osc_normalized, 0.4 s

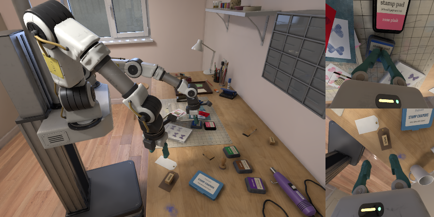R 303 -374 178, 13 12 -98, 67 -74 0, 42. L 604 -69 33, 15 -9 -98, -52 -86 0, 0. Camera 203 -833 627, 22 83 -51, 96 -29 -5

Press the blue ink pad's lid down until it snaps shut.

[0.002, 0.000, 0.000, 0.000, 0.000, 0.000, -0.18, -0.108, 0.045, 0.403, 0.000, 0.000, 0.000, -0.11]
